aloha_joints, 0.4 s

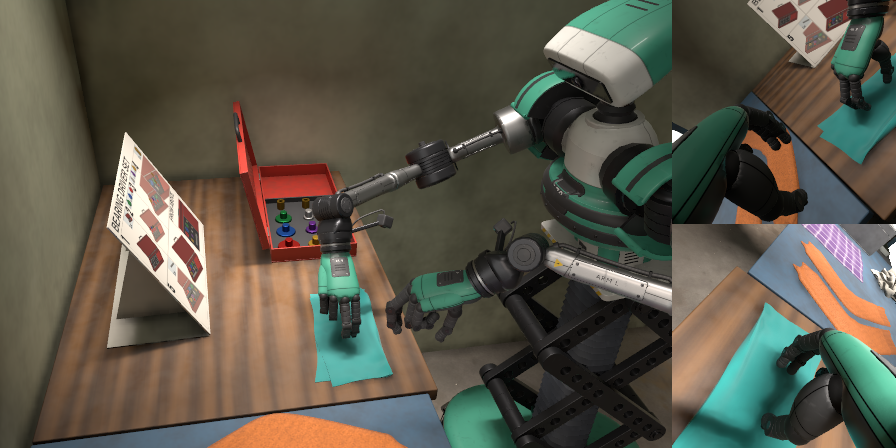R joints 72 7 -60 58 80 -72 -50, 566 73 35, -1 -2 -100, 2 100 -2, 53, tips 15 13 124, 24 81 125, 6 81 126, -10 40 66, -21 39 60. L joints 81 88 -71 129 68 -49 31, 486 266 168, 17 -5 -98, -94 30 -17, 54, tips 15 -12 124, 24 -81 125, 6 -81 125, -10 -40 66, -22 -39 59. Torso joints 219. Base. Camera 758 988 810, -15 -84 -51, -99 16 3
[1.416, 1.543, -1.238, 2.251, 1.191, -0.854, 0.543, 0.56, 0.015, -0.012, 0.124, 0.024, -0.081, 0.125, 0.006, -0.081, 0.125, -0.010, -0.040, 0.066, -0.022, -0.039, 0.059, 1.253, 0.119, -1.043, 1.017, 1.403, -1.259, -0.865, 0.56, 0.015, 0.013, 0.124, 0.024, 0.081, 0.125, 0.006, 0.081, 0.126, -0.010, 0.040, 0.066, -0.021, 0.039, 0.060, 0.219, 0.000, 0.000, 0.000]

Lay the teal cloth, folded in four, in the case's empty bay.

[1.414, 1.541, -1.239, 2.248, 1.190, -0.854, 0.542, 0.56, 0.015, -0.012, 0.124, 0.024, -0.081, 0.125, 0.006, -0.081, 0.125, -0.010, -0.040, 0.066, -0.021, -0.039, 0.059, 1.225, 0.136, -1.078, 1.024, 1.401, -1.200, -0.846, 0.55, 0.015, 0.013, 0.124, 0.024, 0.081, 0.125, 0.006, 0.081, 0.125, -0.010, 0.040, 0.066, -0.021, 0.039, 0.060, 0.220, 0.000, 0.000, 0.000]
